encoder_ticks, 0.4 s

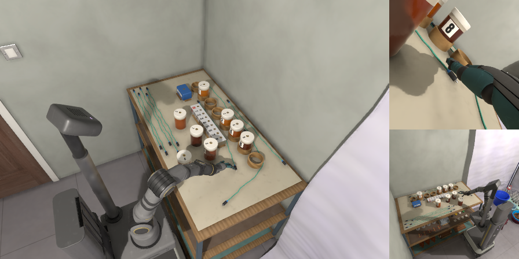R joints 16 20 37 119 -110 26 115, 546 109 26, 27 -2 -96, 96 -5 27, 17, tips 58 74 73, 25 100 97, 5 107 103. Torso joints 403. Base. Camera 71 -501 1187, 30 61 -73, 90 -44 0
2229,2276,2464,3401,801,2347,3359,17,58,74,73,25,100,97,5,107,103,403,0,0,2048

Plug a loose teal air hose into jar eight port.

2201,2409,2498,3350,524,2481,3615,17,58,73,73,25,100,97,5,106,103,403,0,0,2048
